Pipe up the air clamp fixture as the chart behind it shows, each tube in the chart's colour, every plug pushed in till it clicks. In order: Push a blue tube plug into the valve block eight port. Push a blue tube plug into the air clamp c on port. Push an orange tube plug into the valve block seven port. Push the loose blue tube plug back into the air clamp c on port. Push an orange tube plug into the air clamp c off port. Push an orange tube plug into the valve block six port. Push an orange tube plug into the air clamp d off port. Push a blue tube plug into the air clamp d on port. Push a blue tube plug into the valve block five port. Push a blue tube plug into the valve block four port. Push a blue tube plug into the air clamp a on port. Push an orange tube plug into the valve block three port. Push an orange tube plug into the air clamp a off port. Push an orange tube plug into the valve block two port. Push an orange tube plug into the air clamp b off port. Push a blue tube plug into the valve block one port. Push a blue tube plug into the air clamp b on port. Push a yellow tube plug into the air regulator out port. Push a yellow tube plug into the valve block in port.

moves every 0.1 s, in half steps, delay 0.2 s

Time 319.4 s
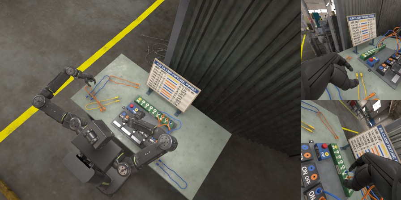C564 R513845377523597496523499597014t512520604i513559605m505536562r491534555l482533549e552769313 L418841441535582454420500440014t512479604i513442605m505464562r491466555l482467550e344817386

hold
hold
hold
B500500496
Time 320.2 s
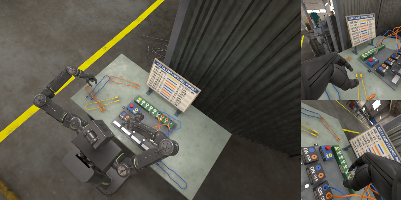C564 R512842371517598496525500597015t512520604i513559605m505537562r491534556l482533550e553768307 L421841442533582453419500442014t512479604i513442605m505464562r491466555l482467550e346817388

B496503435
B496503430
B495503429
B495503432
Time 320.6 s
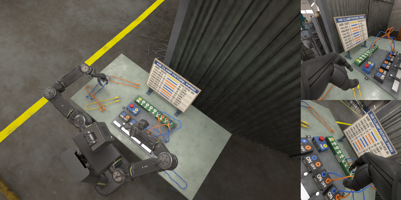C564 R521842357516598493542500591015t512520604i513559605m505537562r491534556l482533550e551768289 L444841443524582448410500457014t512479604i513442605m505464562r491466555l482467550e359817402

B496503439
B497503449
B497502461
B498501476
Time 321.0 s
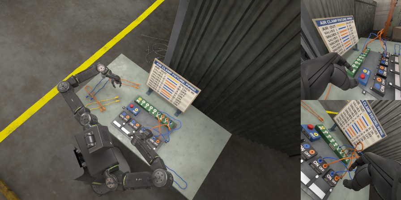C564 R527842342514598490557500582015t512520604i513559605m505537562r491534556l482533550e543768266 L467841440515582445403500474014t512479604i513442605m505464562r491466555l482467550e378817416

hold
hold
hold
hold
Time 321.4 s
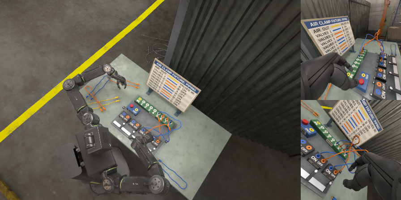C564 R529842335514598489563500577015t512520604i513559605m505537562r491534556l482533550e539768258 L476841437510582444402500482014t512479604i513442605m505464562r491466555l482467550e386817420

hold
R508504488495500511500
R520512477489502524500
R538528457483504541500
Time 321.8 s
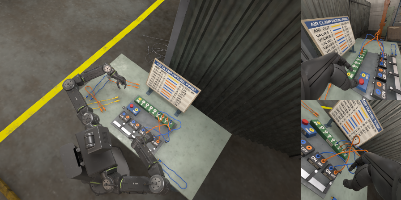C564 R529842335514598489563500577015t512520604i513559605m505537562r491534556l482533550e539768258 L476841437511582444402500481014t512479604i513442605m505464562r491466555l482467550e386817420

R554546441481506555500
R565572426490508560500
R569592419503512557500e517600396
R570610415516516549500e505608389
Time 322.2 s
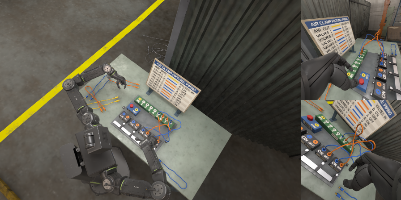C564 R535848328490597479562522575015t512520604i513559605m505537562r491534556l482533550e542774250 L476841437511582444402500481014t512479604i513442605m505464562r491466555l482467550e386817420

R566618415525518543500e492612389
R564622415528520540500e482626394
R564624415531520537500e474618408
R564626413533520535500
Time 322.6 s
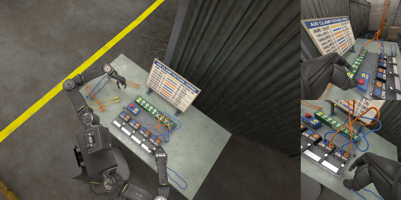C564 R545865315460591490560534573015t512520604i513559605m505537562r491534556l482533550e544792233 L476841437511582444402500481014t512479604i513442605m505464562r491466555l482467550e386817420

R564624413536520532500
R562620412545518524500
R560612414554516514500
R552588426556514500500
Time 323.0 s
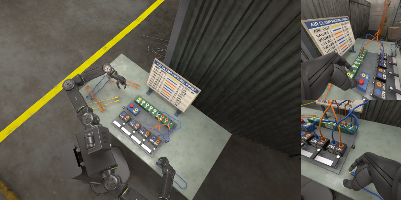C564 R555885302442580511560533573015t512520604i513559605m505537562r491534556l482533550e539810219 L476841437511582444402500481014t512479604i513442605m505464562r491466555l482467550e386817420

R541562441552510489500
R527538458542508486500
R517522472533504487500e475548486
R508512486521502492500
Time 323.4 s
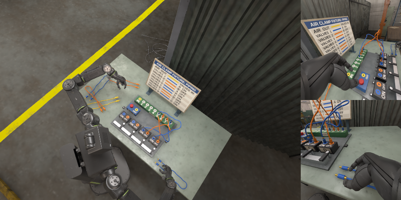C564 R563899292442572538564512576015t512520604i513559605m505537562r491534556l482533550e533824213 L476841437511582444402500481014t512479604i513442605m505464562r491466555l482467550e386817420

hold
R501500498
hold
hold
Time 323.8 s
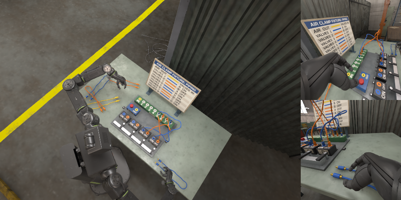C564 R565902289445569547565500576015t512520604i513559605m505537562r491534556l482533550e529830211 L476841437511582444402500481014t512479604i513442605m505464562r491466555l482467550e386817420

R491502508
R484506518
R474512532501498498500e500516506
R466518542e498524508
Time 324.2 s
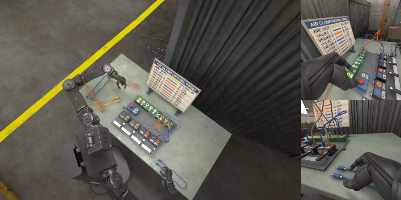C564 R565902290446569547566500575015t512520604i513559605m505537562r491534556l482533550e529830211 L476841437511582444402500481014t512479604i513442605m505464562r491466555l482467550e386817420

R466526544e498532512
R469532541500498500500e499536516
R477536528e497536516
R487534515e496532513
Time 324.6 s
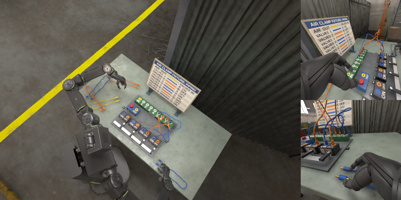C564 R560905297445570547565500576015t512520604i513559605m505537562r491534556l482533550e529834212 L476841437511582444402500481014t512479604i513442605m505464562r491466555l482467550e386817420

R494524505
hold
hold
hold
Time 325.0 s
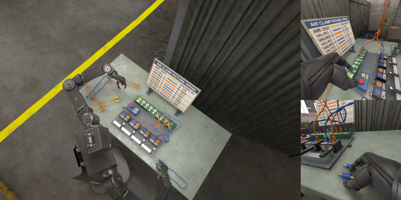C564 R558910300445569546564500577015t512520604i513559605m505537562r491534556l482533550e529839214 L476841437511582444402500481014t512479604i513442605m505464562r491466555l482467550e386817420

hold
R499504498
R499506498t501501501i500497500
R499506498t501504501i500495500e496510501
Rt500504500i500495500e494510498
Rt500506500i500494500
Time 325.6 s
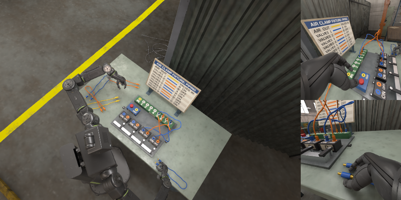C564 R558911299445569546564500577015t512520604i513558605m505537562r491534556l482533550e529840215 L476841437511582444402500481014t512479604i513442605m505464562r491466555l482467550e386817420

Rt499506500i500494500
Ri500494500
Rt499502499i500497499
Rt500514496i502486496m500500499r500500499l500500499
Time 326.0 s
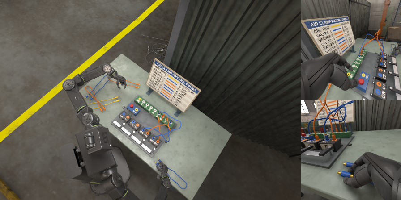C564 R558912299445569546564500577006t513526605i513551606m505537562r491534556l482533550e528841214 L476841437511582444402500481014t512479604i513442605m505464562r491466555l482467550e386817420

Rt501523491i504477490m500500497r500500497l501500498
Rt501519494i503482493
Rt500515495i502486494m500500497l501500498
Rm500500497r500500498l501500498
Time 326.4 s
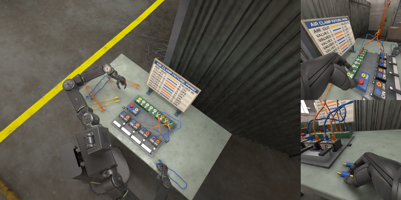C564 R558912299445569546564500577003t513527605i513549606m505537561r491534554l482533549e528841214 L476841437511582444402500481014t512479604i513442605m505464562r491466555l482467550e386817420

Rr500500498
R499496498t501515495m500500497r500500498l500500498
R499492498
Rm500500498r500500498l500500498
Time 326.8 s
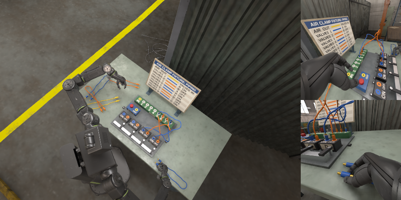C564 R558912299445569546564500577003t513527605i513549606m505537557r492534552l483533547e528841214 L476841437511582444402500481014t512479604i513442605m505464562r491466555l482467550e386817420

Rm500500498r500500498
hold
hold
R498502499
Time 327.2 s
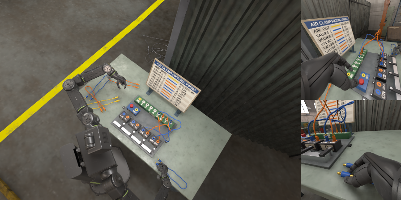C564 R558911299445570546564500577003t513527605i513549605m506537554r492533549l482533544e528840214 L476841437511582444402500481014t512479604i513442605m505464562r491466555l482467550e386817420

R498504499t501511497i502489497m500501499r500501499l500501499
R498504499t500504499i500496499m500500499l500501500
Rt500499500i500501500m500500501r500500501l500500501
Rt500499500m500499501r500499501l500499501
Rt500498500i500502500l500499500
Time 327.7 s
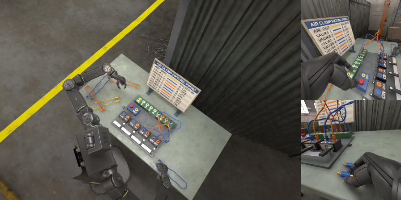C564 R558911299445569546564500577004t513527605i513550606m506538553r492534548l482534544e528841214 L476841437511582444402500481014t512479604i513442605m505464562r491466555l482467550e386817420

Rt500498500
Rt500496499i499505499m500500501r500500501l500500501
Rt500498499i499504499m500500502r500500502l501499502
Rm500500506r500501504l501500504
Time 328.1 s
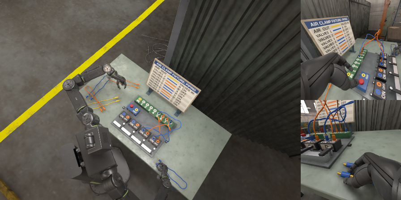C564 R558911299445569546564500577007t513525605i513551606m506537554r492533549l482533544e528841214 L476841437511582444402500481014t512479604i513442605m505464562r491466555l482467550e386817420

Rt500501500i500501500
Rr500501503
Rm500500502r500500502l500500502
R499496498m499500502r500500502
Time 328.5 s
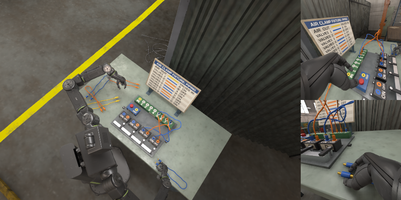C564 R558911299445569546564500577011t513522604i512556605m506537559r492534553l482533548e528841214 L476841437511582444402500481014t512479604i513442605m505464562r491466555l482467550e386817420

hold
hold
Rm500500501
hold
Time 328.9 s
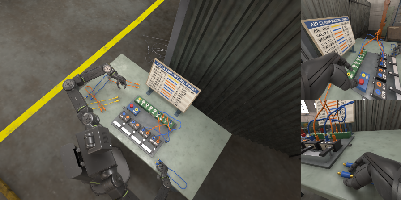C564 R558911299445569546564500577010t513523604i513556605m505537562r492534555l482533550e528841214 L476841437511582444402500481014t512479604i513442605m505464562r491466555l482467550e386817420

hold
R500502500
Rt500502500i500498500
R498502499t500504500i500496500
Rt500504500i500496500
Rt500504500i501495500
Rt500504500i501495500
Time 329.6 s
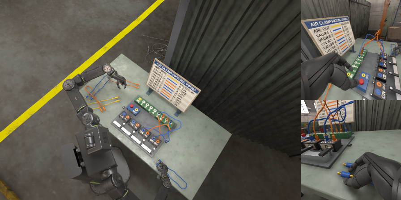C564 R558911299445569546564500577009t513524604i513555605m505536562r492534555l482533550e528841214 L476841437511582444402500481014t512479604i513442605m505464562r491466555l482467550e386817420

Rt500504499i501495499
Rt501516495i502484494m500500498r500500498l500500499
Rt502526489i504475488m500500497l500500498
Rt503528487i505473486r500500497l501500498
